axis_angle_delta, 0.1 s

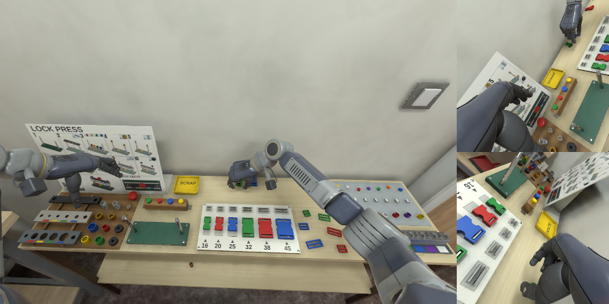R 560 -15 862, 11 0 -99, 0 100 0, 17, tips 15 24 124, 15 69 125, 7 44 73, -10 40 64, -21 39 58. L 408 367 1044, 0 0 -100, -87 50 0, 96, tips 15 12 123, 21 -106 124, 4 -106 125, -13 -107 122, -28 -104 102. Base. Camera 115 5 1482, 71 3 -70, 5 -100 0

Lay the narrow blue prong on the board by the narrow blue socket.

right position: 3.2 -3.5 -0.5; rotation: 0.03 -0.97 -0.24 2.2; gripper: 1.7; thumb: 0.0 0.0 0.0; index: 0.0 -0.1 0.0; middle: 0.0 0.0 0.1; ring: 0.0 0.0 0.2; little: 0.0 0.0 0.2
left position: 0.0 0.0 0.0; rotation: 0.97 0.24 0.06 0.1
base: 0.0 0.0 0.0
